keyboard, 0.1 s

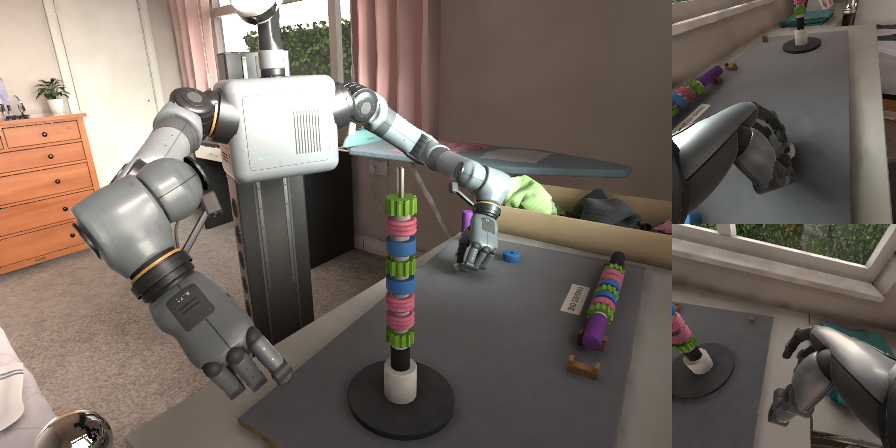R -101 317 405, 28 91 32, 60 9 -80, 30, tips 17 14 108, 27 78 109, 6 44 74, -13 40 67. L 276 468 940, -41 91 7, -3 -9 100, 7, tips 18 -29 107, 25 -62 109, 6 -44 71, -13 -40 63. Base. Camera 489, -2 34 94, 100 5 0

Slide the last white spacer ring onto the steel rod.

L> r11 x7 middle 0 0 -2 ring 0 0 -1
